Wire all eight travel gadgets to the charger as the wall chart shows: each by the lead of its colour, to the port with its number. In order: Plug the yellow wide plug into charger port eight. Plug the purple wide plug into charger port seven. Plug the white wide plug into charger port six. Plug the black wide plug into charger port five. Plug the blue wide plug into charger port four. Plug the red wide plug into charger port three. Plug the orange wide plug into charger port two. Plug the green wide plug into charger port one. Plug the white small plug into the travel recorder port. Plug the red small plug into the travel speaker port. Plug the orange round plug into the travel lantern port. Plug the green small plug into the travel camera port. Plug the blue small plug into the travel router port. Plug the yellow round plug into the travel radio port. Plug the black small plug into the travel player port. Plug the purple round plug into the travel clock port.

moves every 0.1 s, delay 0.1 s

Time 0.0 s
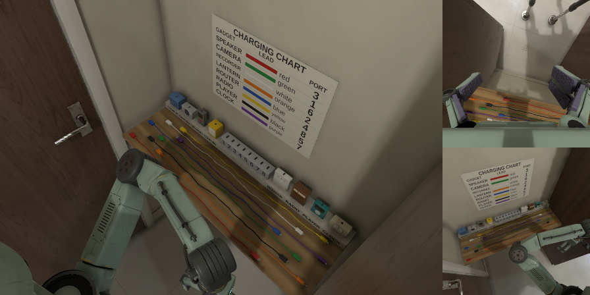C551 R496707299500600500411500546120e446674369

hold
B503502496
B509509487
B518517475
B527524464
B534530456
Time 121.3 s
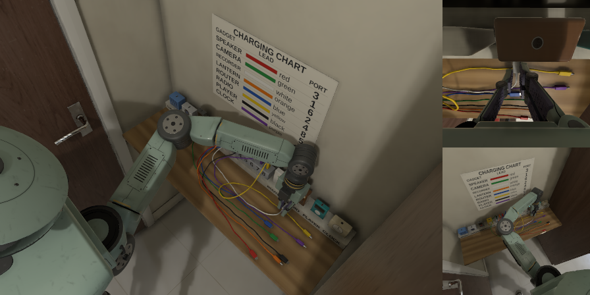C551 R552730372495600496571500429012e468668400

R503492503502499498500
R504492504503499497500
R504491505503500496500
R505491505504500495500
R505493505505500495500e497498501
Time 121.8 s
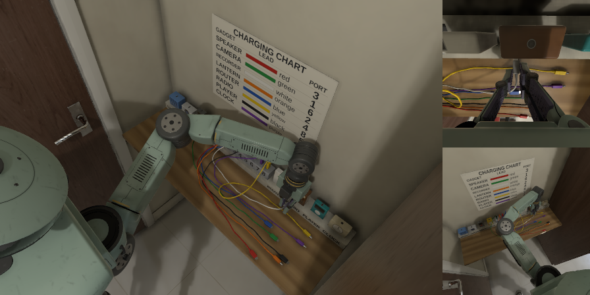C551 R553727373498600498571500429013e467666399

R505494505505500495500e497501502
R504496504504500496500e497504503
R501497501502499498490e498505503
R495490495e497498501
R488479490499498501500
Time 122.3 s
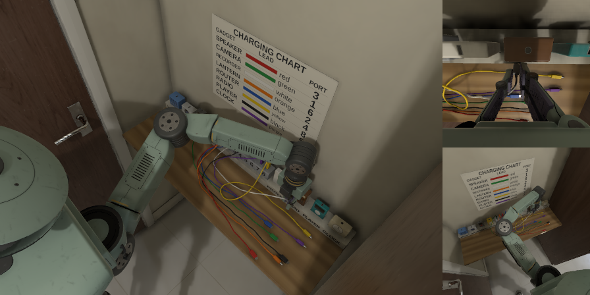C551 R555724375505600506571500430012e466667400

R481464488499493501500e491491501
R476453489499489500500e487490502
R467454496499486499500
R458457503500483498500
R452466512501483497500
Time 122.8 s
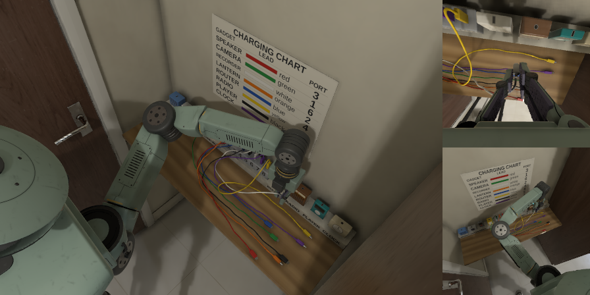C551 R543704370506600505581498441012e458660401

R448473519502483496500e439478503
R448481526501483497500
R449485532500482497500
R452490537499482498500
R453494542499481498500
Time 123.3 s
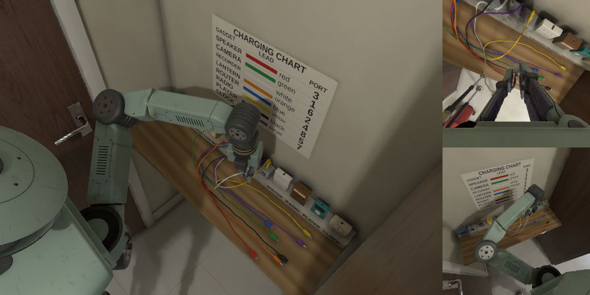C551 R516690381512599511595492470012e426651402

R457497544499482499500
R458499546498482499500e455513497
R458500547498482499500
R459501547498483499500
R463500548497482499500
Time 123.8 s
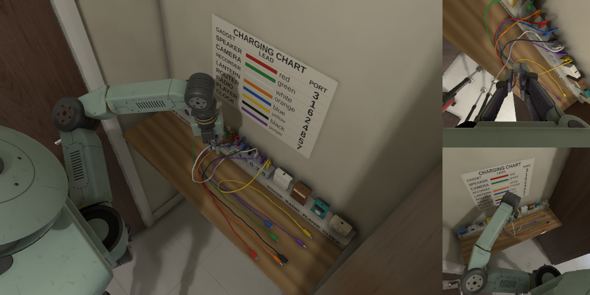C551 R491688405511599511599488505012e399657400

R467500552496481499500
R477502558494480500500
R488503564491478501500
R500504565488478501500e534505516
R508505565487478500500e546508520
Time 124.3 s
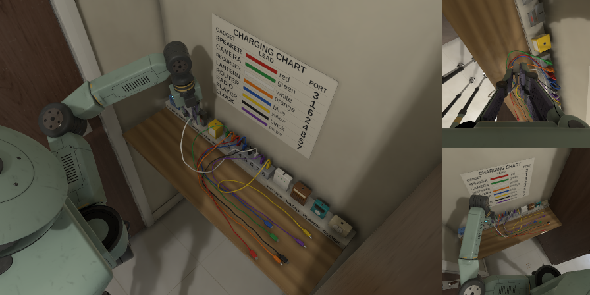C551 R476689435510599503590490542012e392660399

R512514560485480494500
R513524551486482487500
R509527533490488487500
R506524516495494492500
R504514505499498496500
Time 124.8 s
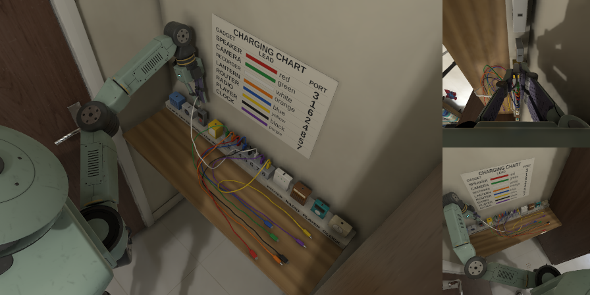C551 R480698463525595481570495571012e410670409

hold
hold
hold
hold
R501503500
R501505500499500499500
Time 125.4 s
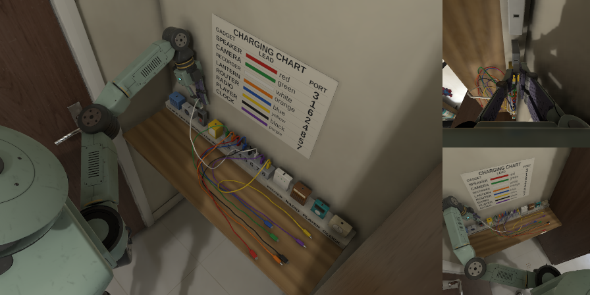C551 R481701465529594481569493572012e409673410

R500505500
R500504500
R500504500
R500504500
R500505500
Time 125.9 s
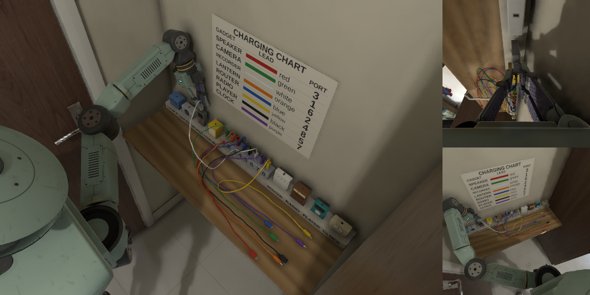C551 R481704465530593480569493572012e408675410

R500507500
R500510500
R500513500
R501515501
R501517501
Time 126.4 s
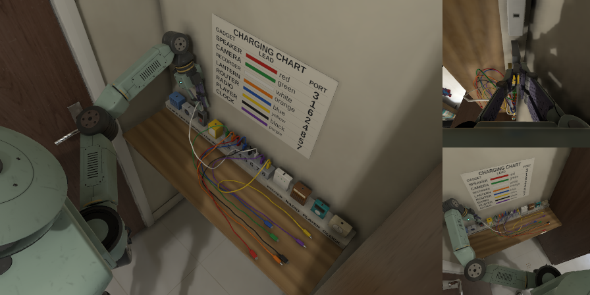C551 R481705464531593481568492572012e407676410

R502518500
R503515499
R502515499
R502514500
R501508500
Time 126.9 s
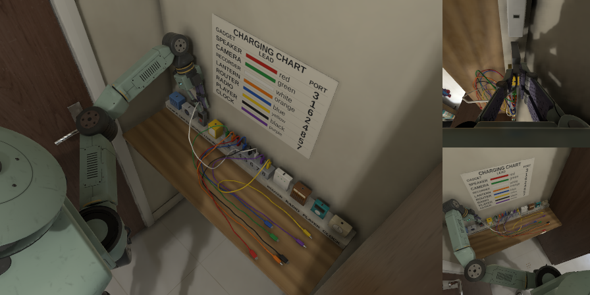C551 R481706465531593481568492573012e407676410

R500503500
R500501500
hold
hold
hold
R501501500500500500510
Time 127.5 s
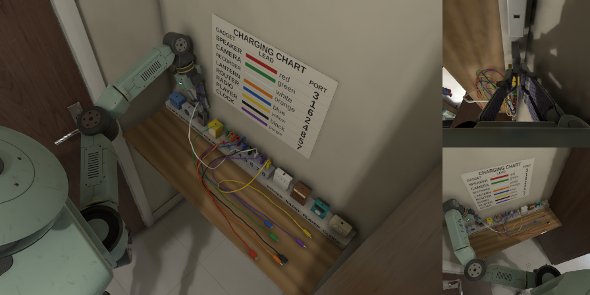C551 R481706465530593480569493573012e408676410

R501501500500500500509
R500501500
hold
R499498500
R495488502
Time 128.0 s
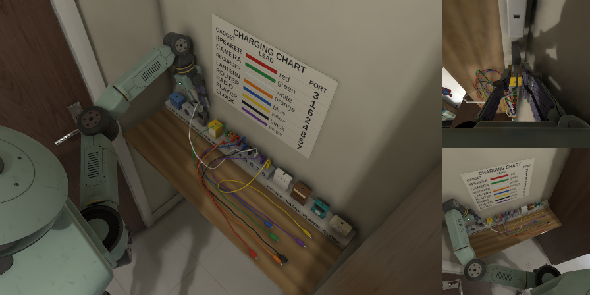C551 R481706465530593480569493573021e407676410

R489476502502502501500
R481466496509508503500
R475463490517514505500
R473465481523521508500
R478470472525527509500
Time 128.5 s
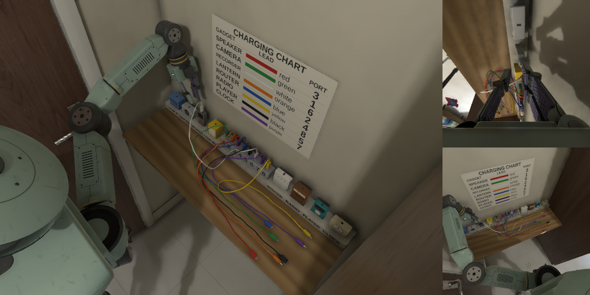C551 R473693463524597490577487563021e402667406

R495479461522533507500
R513490453515536506500
R525497449509538506500e499500500
R531500447505538506500e509503506
R533502447504538506500e515502508
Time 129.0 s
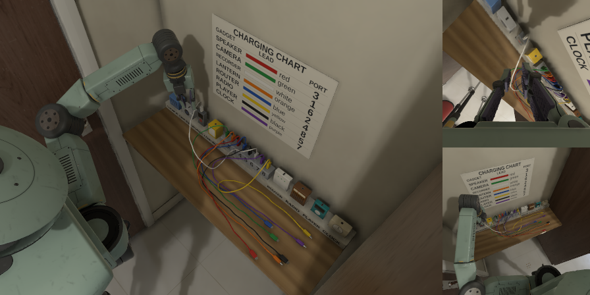C551 R474683441514598515599486500021e390660398

R534502446504539506500
R533502446504539506500
R532502446504539505500
R530503447504539505500
R529504445503540506500
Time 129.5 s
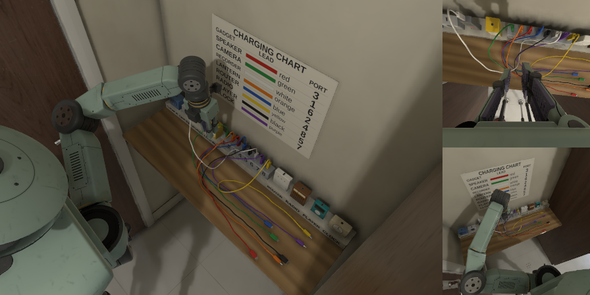C551 R491684412513598515575500434021e400660402

R527505445503541506500
R524506446504541506500
R521507448503541506500e540504506
R519508449503541506500e542507505
R519511448502542506500
